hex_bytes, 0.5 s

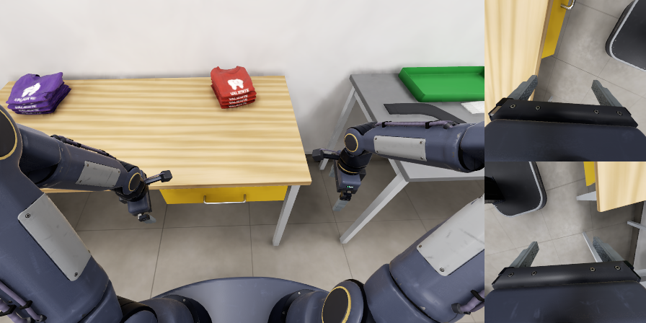R 281 614 370, 1 100 -1, 13 1 99, 110. L -287 645 347, -7 97 24, 29 25 -92, 110. Base. Head -2 52. Camera 1557, 0 79 61, 100 0 0

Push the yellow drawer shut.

80080080080080080000080C80780C800800800001800800800800800
